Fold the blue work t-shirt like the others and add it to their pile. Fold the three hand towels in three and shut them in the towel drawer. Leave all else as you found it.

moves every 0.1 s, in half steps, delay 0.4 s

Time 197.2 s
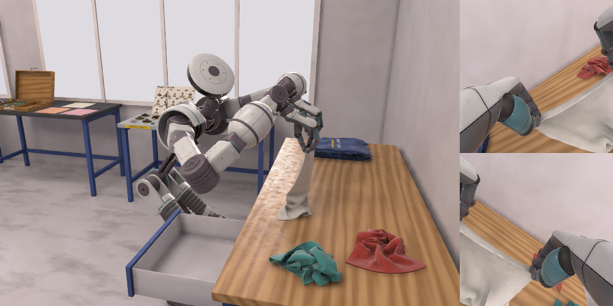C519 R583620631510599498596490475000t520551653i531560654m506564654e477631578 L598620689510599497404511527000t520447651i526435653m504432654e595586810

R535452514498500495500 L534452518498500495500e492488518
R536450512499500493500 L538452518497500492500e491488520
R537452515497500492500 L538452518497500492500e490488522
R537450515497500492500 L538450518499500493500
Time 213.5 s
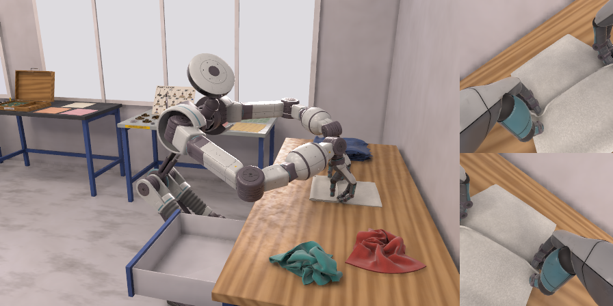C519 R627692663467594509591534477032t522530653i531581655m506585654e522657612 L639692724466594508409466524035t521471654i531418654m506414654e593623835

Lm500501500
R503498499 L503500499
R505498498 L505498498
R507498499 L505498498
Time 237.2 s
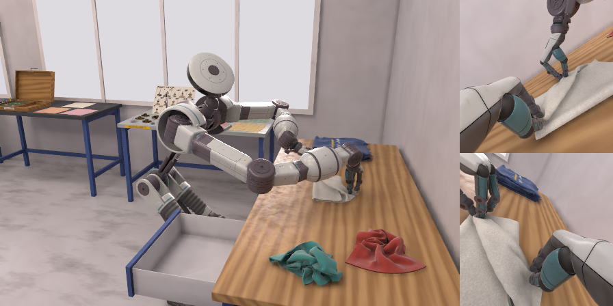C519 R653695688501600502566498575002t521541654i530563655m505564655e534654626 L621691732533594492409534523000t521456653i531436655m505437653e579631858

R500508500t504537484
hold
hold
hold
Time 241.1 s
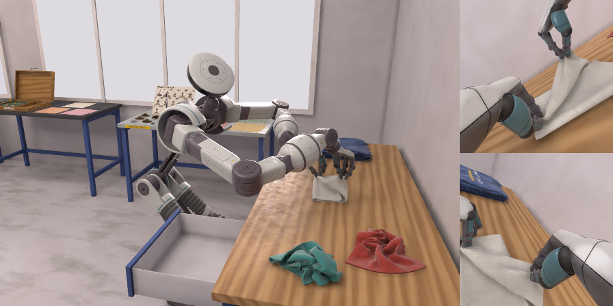C519 R638673682510599503592489537000t521547654i529563655m507563654e518648606 L621691732533594492409534524000t521456653i531436655m505437653e579631858

hold
R498500499500502500500
R493500497501506498500 L500498500
R484502492502510496500 L502496501
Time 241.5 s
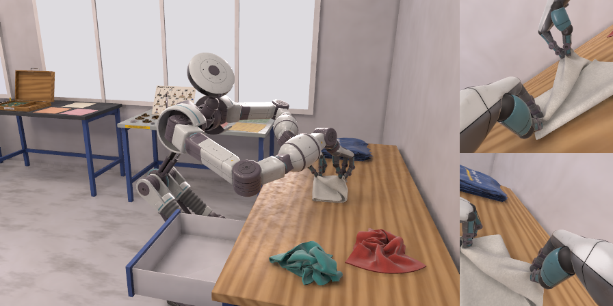C519 R638673682510599503593490536000t522547654i530563655m507563654e518647605 L621691732533594492409534524000t521456653i531436655m505437653e579631858

R473502487501516494500 L503494499
R465502486501520494500 L503492499498500499500
R461506484502522492500 L501490498
R463508485502522492500 L501492498
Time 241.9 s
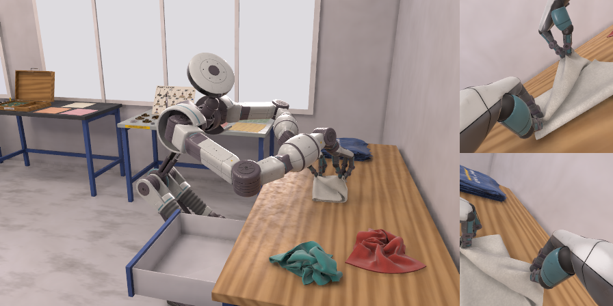C519 R637673681511599504594489533000t522547654i530563655m507563654e516648604 L621691732533594492409534524000t521456653i531436655m505437653e579631858

R465508486502522492500e469512481 L503494499
R466510488503522495500e472512485 L502496501
R468512489501522494500e473518487
R468512489501520494500e474520490
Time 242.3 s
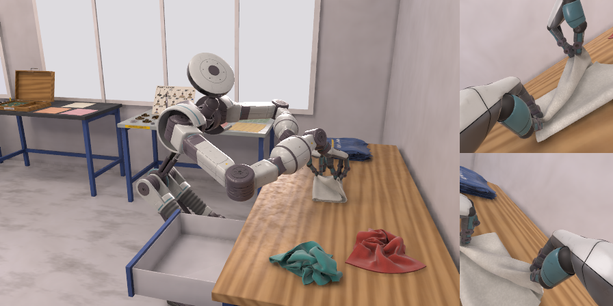C519 R629674678517598502597483519000t521547654i530563655m507563654e508652599 L622689732533594491409534523000t521456653i531436655m505437653e579631859

R467518491499518493500e474522490 L498500499
R467520491499518493500e475522493
R467524491499518493500e476524495 L497500501
R468524492499518493500e478526496 L496500503
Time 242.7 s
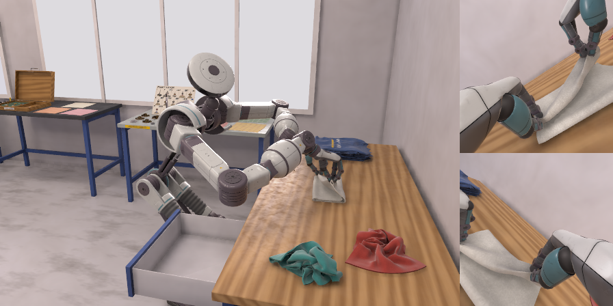C519 R622676675523597501597477503000t521547654i530563655m507563654e502656596 L622688732533594491409534523000t521456653i531436655m505437653e579630859

R471528495499518493500e482528500
R475528497499516493500 L497500501
R479528497498512495500 L497502501
R483526499497510496500 L497506501
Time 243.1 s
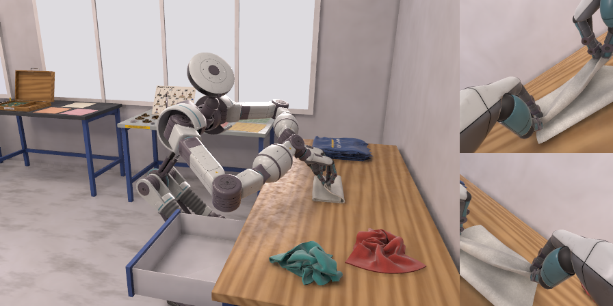C519 R615680673529596497595471489000t521547654i530563655m507564655e496661594 L622688732533594491409534523000t521456653i531436655m505437653e579630859

R489524499498508499500 L500508500
R492520498 L502508501
R494516499498504499500 L501506503
R496510500 L499504502
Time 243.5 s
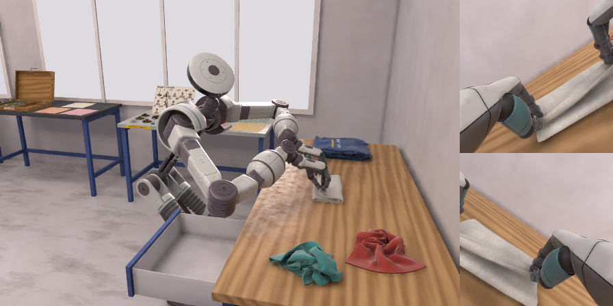C519 R610686672533594494592467480000t521547654i530563655m507564655e493667595 L621689732533594491409534523000t521456653i531436655m505437653e579631859

R498504499
hold
hold
R504496500 L504494500501502498500
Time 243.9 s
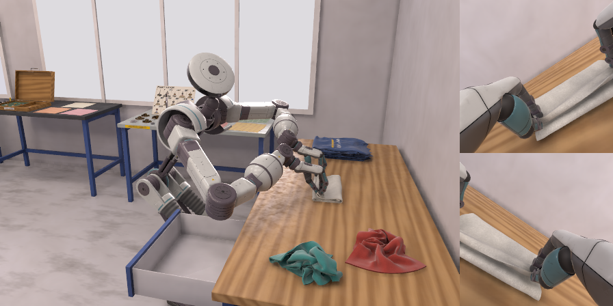C519 R608690672533594492591466477000t521547654i530563655m507564655e492669596 L621690732533594491409534523000t521456653i531436655m505437653e579631859

R509490500 L509490500500502496500
R513488500499500497500 L513488500500500496500
R516490499498500495500e508494502 L514490498500500496500
R515496496498500495500e504496500 L515496496499500493500
R512504497498500495500e499504502 L515504496499500493500
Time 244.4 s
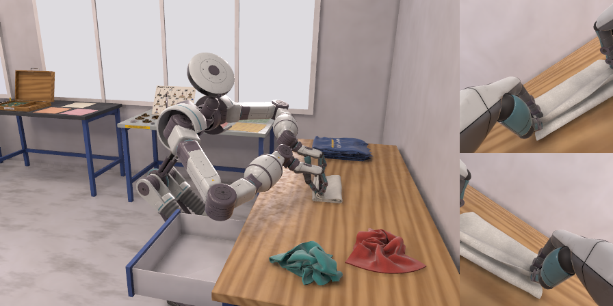C519 R609690672533594492591466476000t521547654i530563655m507564655e493669596 L621690732534594491409535524000t521456653i531436655m505437653e579631859

R510510498498500495500e496508503 L512510499498500495500
R507510499498500495500e496508503 L507510499498500495500
R503508499e497506501 L502508501
Re498502499
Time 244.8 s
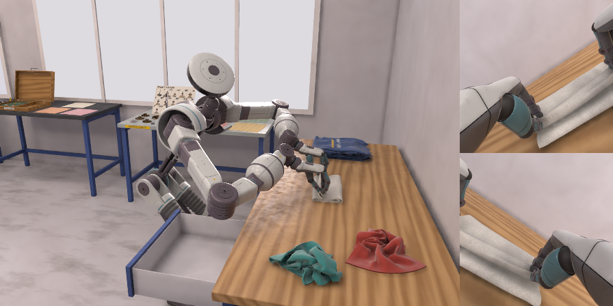C519 R612688672536593491590462477000t521547654i530563655m507564655e493669597 L624688731537592490411539524000t521456653i531436655m505437653e579632858

R500500500
hold
Rt505536484 Lt504464485
Rt503523490i499488494m499497496 Lt503476491i498513494m501500498
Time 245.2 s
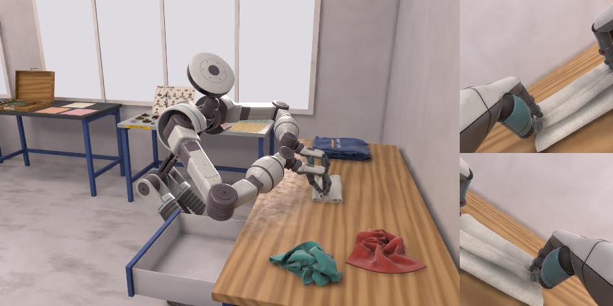C519 R613690672539592490589460477000t521547653i530563655m507564655e493670597 L626690731540591490412541523000t521456653i531436655m505437653e579633858

Rt501497498i500513501m499514500 Lt501500498i499491499m500486500
Rt500480500i500525500m499525501 Lt500518501i500478500m500480501
Rt501476501i499523500m500521500 Lt501523501i500477500m500476501
Ri500518499m500515500 Lt500519501i500480499
Rt500493500i500507499m500506500 Lt500507500i500492499m500492500
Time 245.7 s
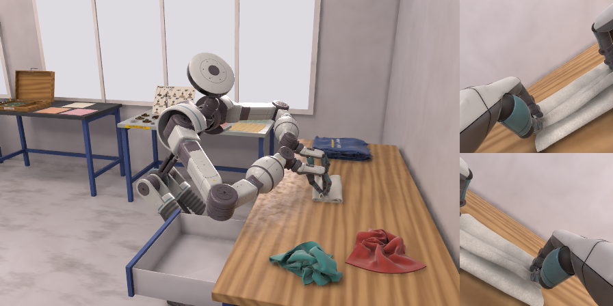C519 R613690672539592490589460477000t521547653i530564655m506565654e493670597 L626690731540591490412541523000t521455653i530434656m506434653e579633858

R500500500 Lt500501500
hold
hold
hold
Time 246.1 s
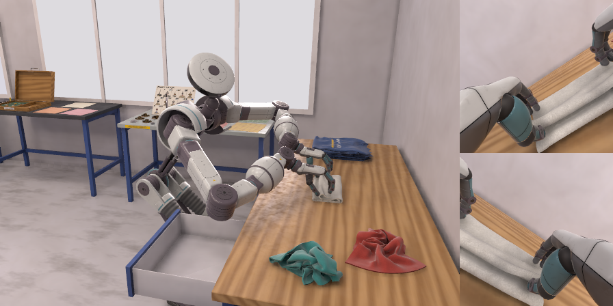C519 R613690672539592489589460477045t521525653i530590655m506590654e493670597 L626690731540591490412541523046t521476653i530409654m506409654e579633858

R497498501 L497498501
R495496502 L496496500
R493496501 L495494502
R493496501 L495494502
R495496502 L495496502
R495496502 L493496501
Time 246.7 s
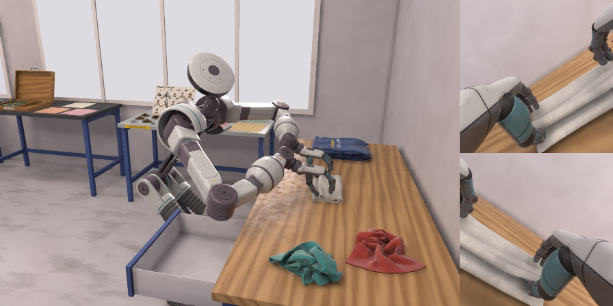C519 R613690672539592489589460477047t521524653i530591654m506592655e493670597 L626690731540591490412541523047t522476653i530408654m506408654e579633858

R495494502 L493496501
R495494502 L493496501
R493496501 L493496501
R493496501 L495494502
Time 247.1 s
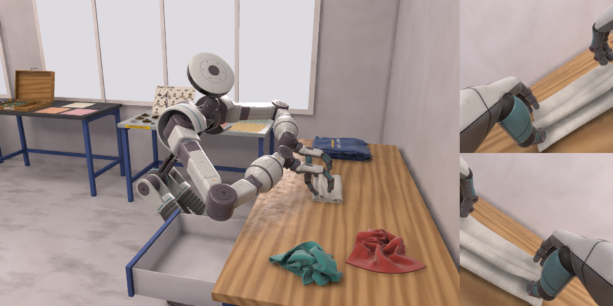C519 R611689672539592490589460477047t521524653i530591654m506592655e492670596 L624689732540591490412541523047t522476653i530408654m506408654e579632859

R493496501 L495494502e500490500
R495496502 L495496502
R497498501
L500500500
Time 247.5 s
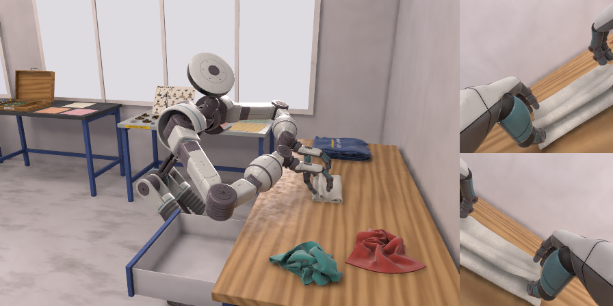C519 R610688672539592490589460477047t521524653i530591654m506592655e492670596 L623688732540591490412541523047t522476653i530408654m506408654e578632860

hold
hold
R498492499502500505500 L498492499501500507500
R496482500505500513500 L497484501504500515500
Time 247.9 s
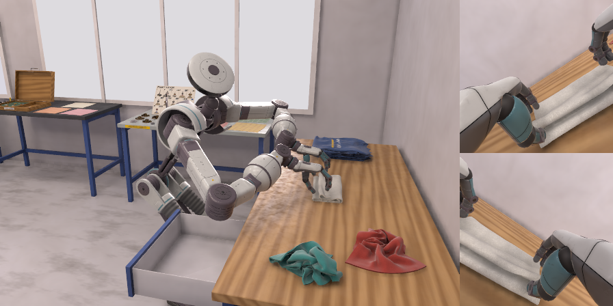C519 R609687673539592490589460477047t521524653i530591654m506592655e492669596 L622687732540591490412541523047t522476653i530408654m506408654e578631860

R492470503506500520500 L497474501507498523500
R488468503507500528500e533460500 L496468500507498528500
R490472502506500525500 L496470498506500525500
R493478501505500518500 L498478499504500520500
R495488502502500510500 L498488499
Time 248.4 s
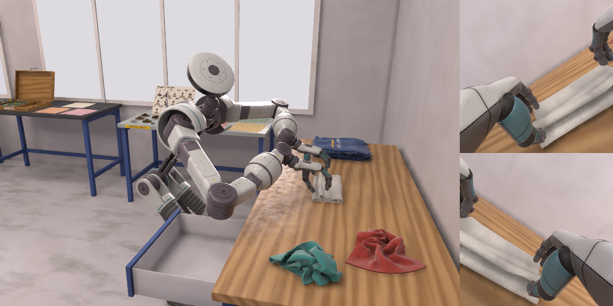C519 R608685673535593491590464477047t521524653i530591654m506592655e493668596 L621685732535593491410536524047t522476653i530408654m506408654e578629859

hold
hold
hold
R512500497501500503500t500503500i500498501m500497500 L510500498501500503500t500499500i500501500m500501500
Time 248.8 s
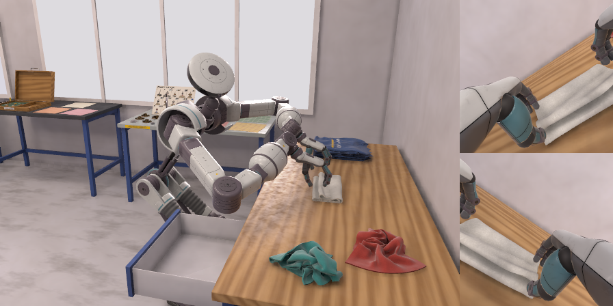C519 R605680674519598496595481475047t521524653i530591654m506592655e499661596 L620680732518598495405519524047t522476653i530408654m506408654e580624858

R524500496502500505500t500504499i500499500m500498499 L520500494500500504500e506490492
R536500495501500507500t501510499i500495499m500497499 L534502489501500507500
R545500494503500508500t500501500i500498500m500499500 L543500485503500508500
R553498491502500510500t500504500i500496500m500498500e534484518 L549500481502500510500
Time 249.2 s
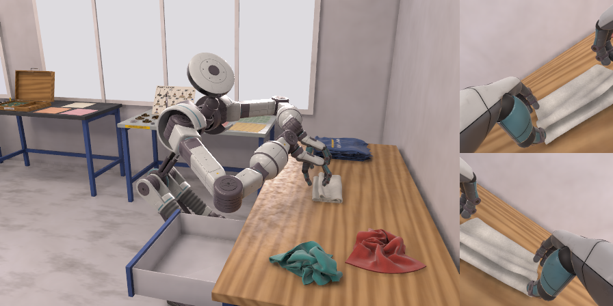C519 R605679674517598496595482475047t521525653i530591654m506591655e499661596 L620679732517598496405517524047t522476653i530409654m506408654e580624858

R557500491503500512500t499496501i500501501m500500501e540480523 L553500481501500512500
R554500492503500512500e537484524 L551500484503500512500
R549502494504500511500i500502500m500501500e535488523 L544500485503500512500
R541504493502500510500 L537504487502500510500
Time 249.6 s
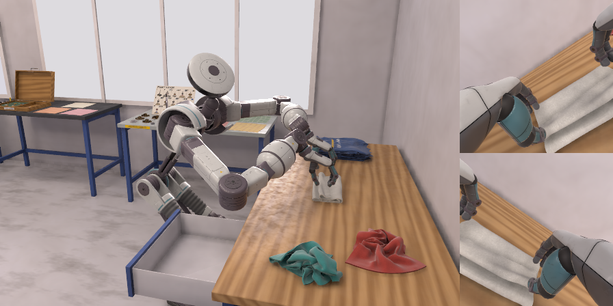C519 R615679672510599498596490475037t522531653i530587654m506588654e506658600 L629679729510599497404510525045t522475653i530409654m506409654e583622853

R534510494502500510500 L532510488503500508500
R528520498503500508500 L527522490501500507500
R521532499502500505500 L519534493501500507500
R514538498500500504500 L514538498502500505500
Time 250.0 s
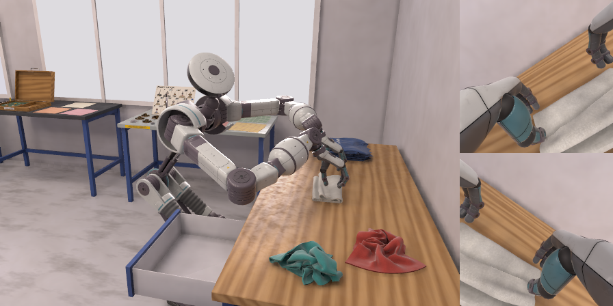C519 R625680670500600500597500475041t521528654i530588655m506589654e514655605 L638680726500600500403500525045t522475653i530409654m506409654e587621846

R510534498501500503500 L511534496e504506491
R506528501 L506526496499500502500
R503520499499502502500 L503518499
R500510500 L500510500
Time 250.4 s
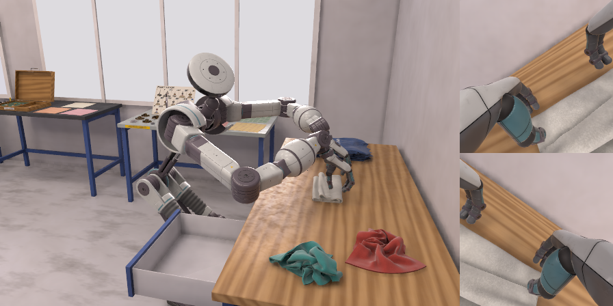C519 R630686670494600502597506475041t521528654i530589655m506589654e517657608 L643686724494600502403494525045t522475653i530409654m506409654e589624843

R502502501500500500500 L500504500500500500500
R500500500 L500500500
hold
hold
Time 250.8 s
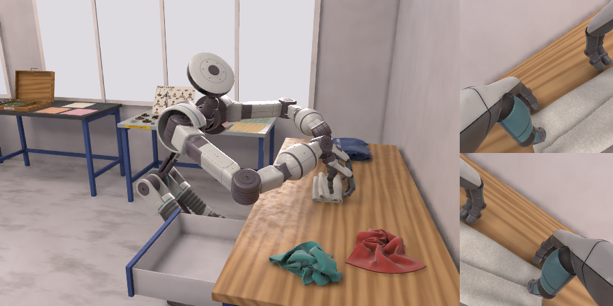C519 R631691670493600502596508474041t521528654i530589655m506589654e518659610 L643691724493600501403493525045t522475653i530409654m506409654e590625842

R500502500 L500502500
R500504500 L500506500
R500506500 L500508500
R500506500 L500506500
R500506500 L500506500
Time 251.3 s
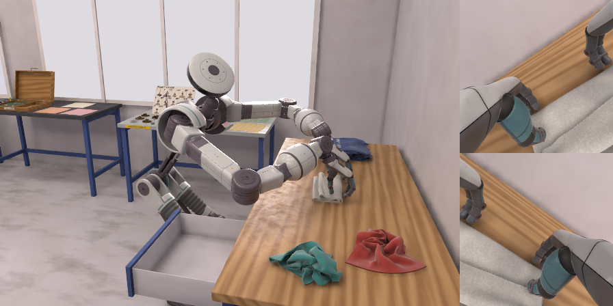C519 R631691670493600502596507475041t521528654i530589655m506589654e518659609 L643691724493600502403493525045t522475653i530409654m506409654e590625842

R499506502 L500506500
R499508502 L499506502
R500508500 L499506502
R498506499 L500506500
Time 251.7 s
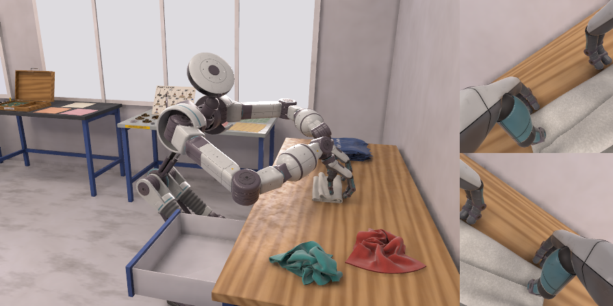C519 R631692670493600502596507475041t521528654i530589655m506589654e517659610 L643692724493600501403493525045t522475653i530409654m506409654e590625841

R498506499 L500506500
R500506500 L498508499
L498508499
R500504500 L500506500
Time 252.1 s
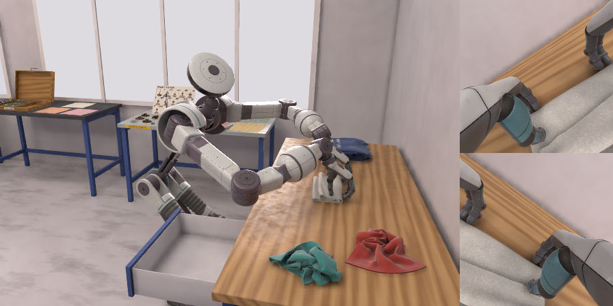C519 R631693670493600502596507475041t521528654i530589655m506589654e517660610 L643694724493600501403493525045t522475653i530409654m506409654e590626842

Rt500499499 L500506500
R500506500 Lt500501500
R500506500 L499506502
hold
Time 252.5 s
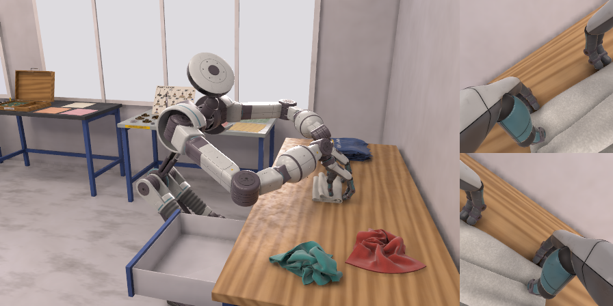C519 R631694670493600502596508475041t521528653i530589655m506589654e517661610 L643695724493600501403493525045t521474653i530409654m506409654e590627841

R500504500t501498501 L500506500
R500506500 L500508500
hold
Lt500502500
hold
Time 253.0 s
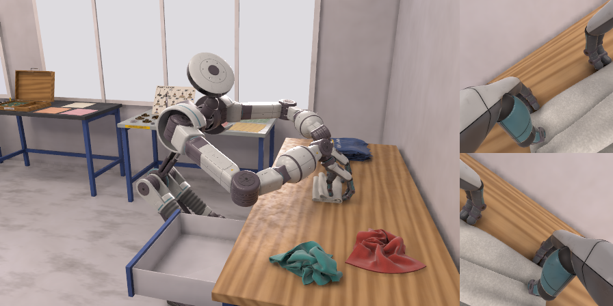C519 R631695670493600502596508475041t521528653i530589655m506589654e517661610 L643695724493600501403493525044t521474653i530409654m506409654e590627841

hold
Rt500502500i500497500m500497500 Lt500498500i500502500m500503500
R500506500t500504500i500495500m500495500 Lt500496500i500504500m500505500
Lm500505500
Rt500504500i500495500m500495500 Li500504500m500505500
Rt500504500i500495500m500495500 L502508501t500496500i500504500m500505500
R503508499t500504500i500495500m500495500 L502510501i500504500m500505500
Rt500505500i500495500m500495500 Lt500495500i500504500m500505500
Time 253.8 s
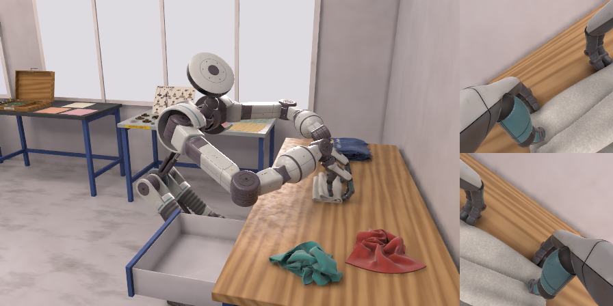C519 R630695670492600502596508475035t521529653i530584655m506585654e517661610 L643695724493600501403493525040t521473653i530413654m506413654e590627841

Rt500501500i500495500m500495500 Lt501500500i500504500m500505500
Ri500495500m500495500 Li500504500m500505500
Ri500495500m500495500 L504508502i500504500m500505500
Ri500495500m500495500 L502508501i500505500m500505500
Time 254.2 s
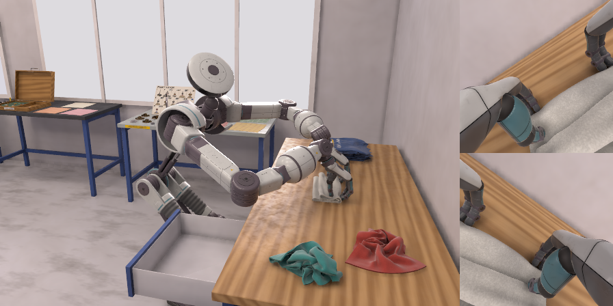C519 R630695670492600502596508475028t521531654i530578655m506579654e517661610 L643695724493600501403493525034t521472653i530417654m506419655e590627841

Ri500494500m500494500 Lt500499500i500505500m500505500
Ri500494500m500494500 Li500505500m500506500
Ri500493500m500494500 Li500505500m500506500
Ri500493499m500493499 Li500505500m500506500
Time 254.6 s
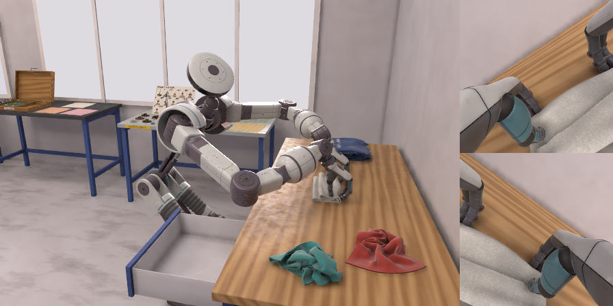C519 R631695670492600502596508475024t521530654i530573655m506574655e517661610 L643695724493600501403493525030t522473653i530421655m506425655e590627841

Ri500492499m500493499 Li500506500m500506500
Rt501510498i500494498m500497498 Li500506500m500506500
Rt502524495i499487495m501494497 Li500507499m500505499
R501506498t504536489i498480491m501491494 Li500507499
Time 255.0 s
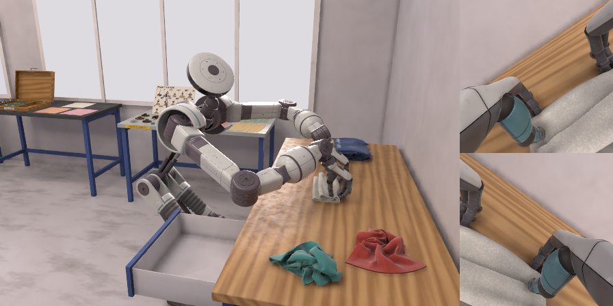C519 R631695670492600502596508475016t521529654i530566655m506566655e517661610 L643695724493600501403493525023t521473653i530427655m506432655e590627841

Rt504537487i498478489m501489494 Li500507499
R501508498t504535487i498477489 Lt500495500
Rm501490495 Lt501482497i500508496m501505497
Rt504535487m501489495 L499510502t503468492i499517492m501510495
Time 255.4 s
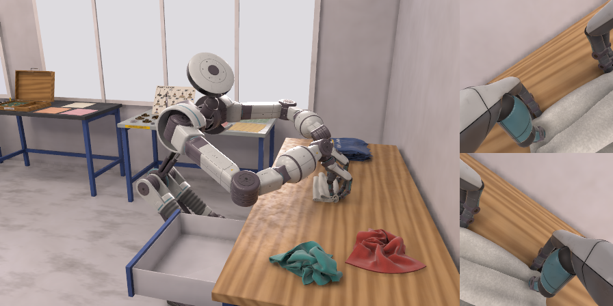C519 R630694670492600502596508475005t521536653i531561654m506562654e517661610 L643695724493600501403493525017t521474653i530434655m505438655e590627841

Rt505536487i499476489m501488495 Lt504460487i498521489m501512493
Li498519491m501511495
Rt505537486 L504508502t503464488i498519491
Lt503463488i497520491
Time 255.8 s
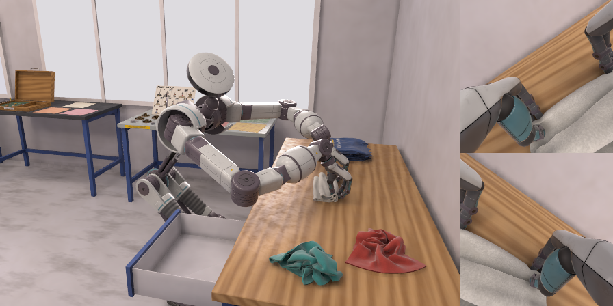C519 R630695670493600502596508475003t521537653i529561654m506561653e517661610 L643695724493600501403493525008t522469653i530440653m506440654e590627841

L502510501t503462487i498521490
L502510501
Lt503461486
hold
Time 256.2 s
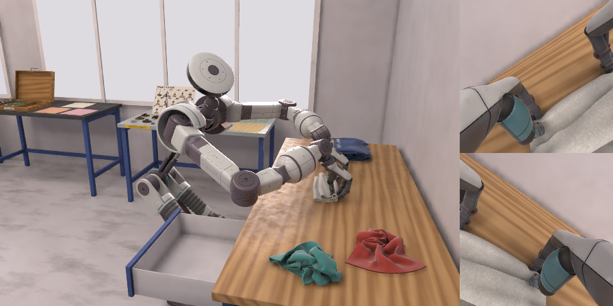C519 R631694670493600502596507475003t521537653i529560654m508560654e517661610 L643695724493600501403493525005t522467653i530441653m505442654e590627841

L502508501
hold
hold
hold
hold
L503510504
hold
hold
L502508501
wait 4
R501502498 L503504504
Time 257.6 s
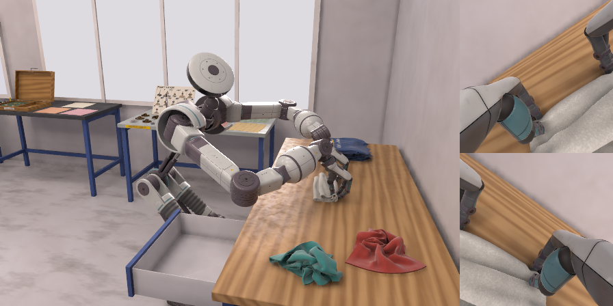C519 R631694670493600502596508475003t521537653i529560654m508560654e517661610 L643695723493600501403493525005t522466653i529441654m505442654e590627841

R501498498499500497500 L503498504501500498500
R499490497 L501490503
R497480496500500496500 L499482502500500496500
R496470498499500493500 L498472504i499522489
R496466500496500494500 L498466504500500496500
R496460500496498494500 L496460503499500493500
R496458500499498493500 L495458502499500493500
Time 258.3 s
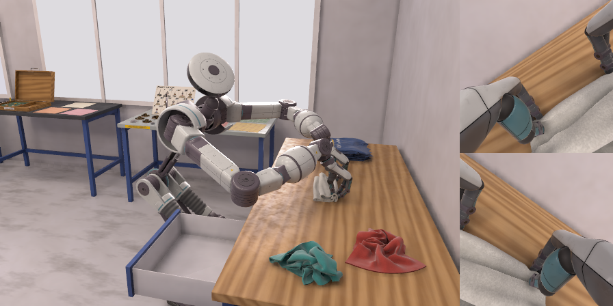C519 R631693670494600502597506475003t521537653i529560654m508560654e516660609 L643693724494600501403494525004t522466653i529441654m505442654e589626842

R491456500498500495500 L492456503500500496500e497480507
R488454503500500496500 L489454504500500496500e496476509
R485452504500500496500 L487454505e496480509
R480456504499500497500e499478488 L484456506499500497500e495484511
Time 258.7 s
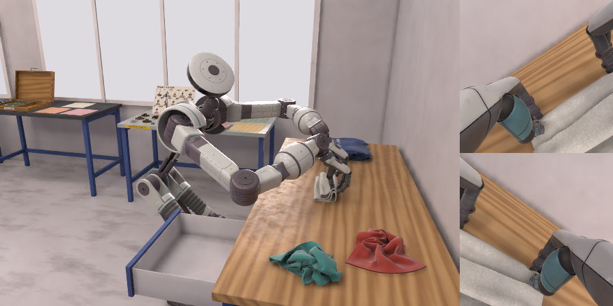C519 R630686670499600500597501475003t521537653i529560654m508560654e516659608 L643686724498600501403498525004t522466653i530441654m505441654e589625844

R480456504499500497500e499476488 L482456505499500497500e495482511
R479456503499500497500 L480458506499500497500
R476458504499500497500 L478458505500500496500
R473460505499500497500 L477460507
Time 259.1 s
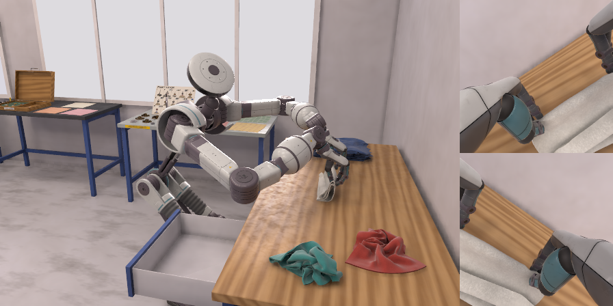C519 R627675671503600500597497475003t521537653i529560654m508560654e515654606 L640675725502600500403502525004t522465653i530440654m505441654e587620846

R472464507499500497500 L475464506501500498500
R472464507499500497500 L475466506499500497500
R471466506499500497500 L472466507499500497500
R471468506499500497500 L470468508499500497500e491484514
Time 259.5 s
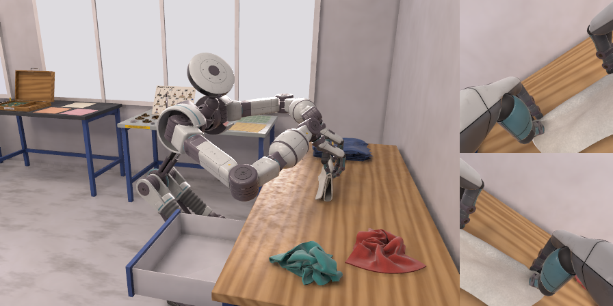C519 R622666672506600499597494475003t521537653i529560654m508560654e515651603 L636666726506600499403506525004t522465653i530440654m504441654e586617849

R468470507499500497500 L468470507500500496500e491480514
R464470510499498497500 L467470509e492484512
R463472509499498497500 L464472510501500498500
R461474508499500497500e490484489 L463474509501502498500
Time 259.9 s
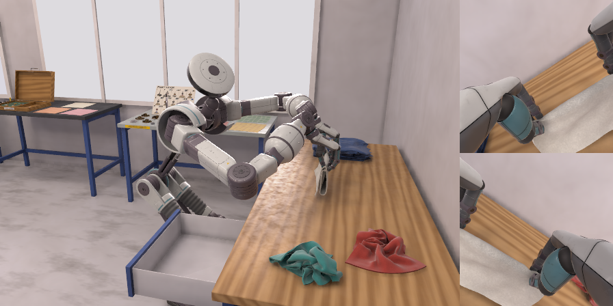C519 R616658674509600498596491475003t521537653i529560654m508560654e513649602 L630658727508600498403508525004t522465653i530440654m504441654e584614851

R464478507499500497500 L465476508499500497500
R468480507498500499500 L467480509499500497500
R472486507498500499500 L472486509
R478488505 L480490506
